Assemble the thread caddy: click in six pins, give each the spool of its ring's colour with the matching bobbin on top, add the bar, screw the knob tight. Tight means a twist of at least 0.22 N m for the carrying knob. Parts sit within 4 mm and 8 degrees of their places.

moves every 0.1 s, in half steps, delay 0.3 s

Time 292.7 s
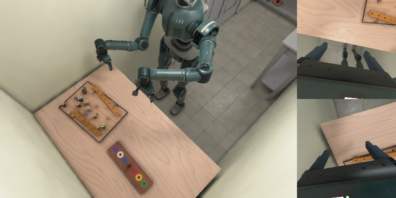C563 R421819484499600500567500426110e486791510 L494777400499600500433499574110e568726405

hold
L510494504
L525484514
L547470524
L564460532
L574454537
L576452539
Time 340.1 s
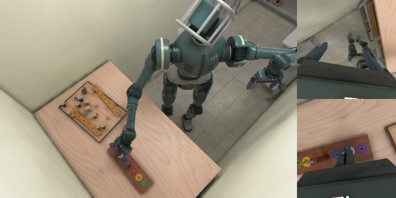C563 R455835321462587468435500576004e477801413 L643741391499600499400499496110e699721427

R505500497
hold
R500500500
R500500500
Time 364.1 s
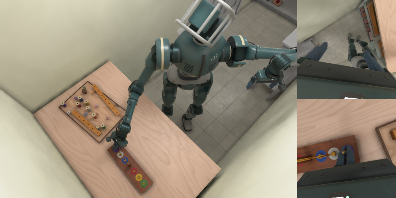C563 R444842335463586466434501575004e478807427 L643741391499600499400499496110e699721427

R500496500500500500513
hold
hold
hold
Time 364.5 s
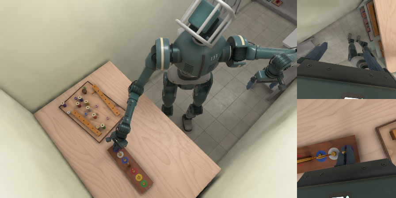C563 R444842335463587466434501575006e478807426 L643741391499600499400499496110e699721427

R504494504
R510480509
R521460519
R528440528
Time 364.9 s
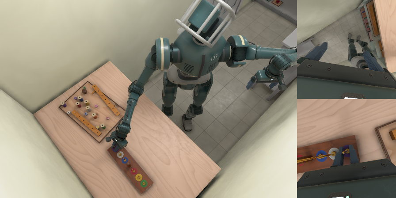C563 R444841335463587466434501575017e478807426 L643741391499600499400499496110e699721427

R514442545497500503500e495506533
R482460565495500506500e491508559
R453482576493502510529
R435498576491502513500
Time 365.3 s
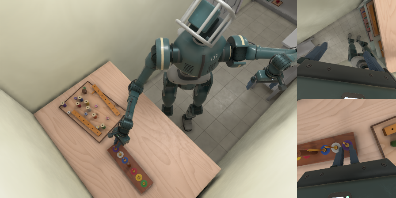C563 R448830341462586465433501575017e477807431 L643741391499600500400499496110e699721427

R428506575489500512500
R425508575489500512500e498494592
R430508569489502512500e506494580
R438508563491502510500e507492570
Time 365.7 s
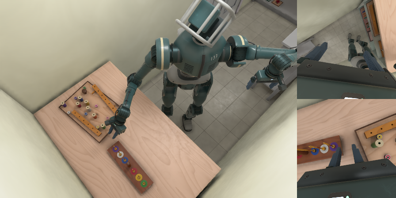C563 R436828357456580460434501575041e474808449 L643741391499600500400499496110e699721427

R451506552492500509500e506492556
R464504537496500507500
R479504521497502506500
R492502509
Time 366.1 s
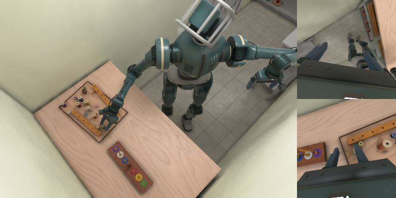C563 R422830371450574455434501575046e475806464 L643741391499600499400499496110e699721427

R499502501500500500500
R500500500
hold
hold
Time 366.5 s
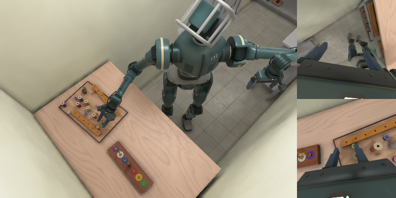C563 R420830374448572455435501576046e476805467 L643741391499600499400499496110e699721427

R498500514
R495500530
R494500537
R495500533
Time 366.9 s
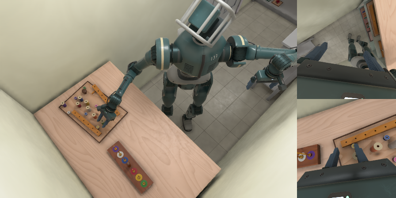C563 R419830375448572455435501576046e476805468 L643741391499600499400499496110e699721427

R495500520
hold
R500500500
hold
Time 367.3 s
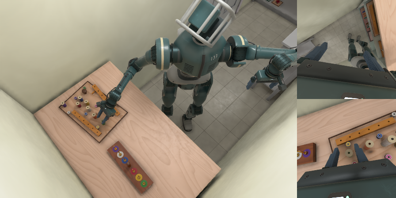C563 R418830381448572454435501576046e477803474 L643741391499600499400499496110e699721427

R500502500
R501516499
R501532499e515510495
R501546499e513508498
R501552499500500500494e496494507
R499544501e492492509
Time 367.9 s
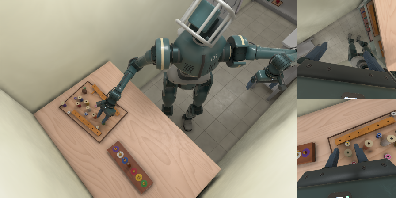C563 R418833381448572455435501576046e478804474 L643741391499600499400499496110e699721427

R499528501e497498503
R501514501
hold
R500500500
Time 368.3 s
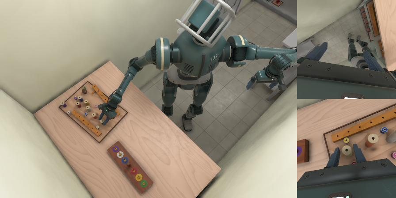C563 R418842381448572455435501576040e478804475 L643741391499600499400499496110e699721427

R500500500500500500482
hold
hold
hold
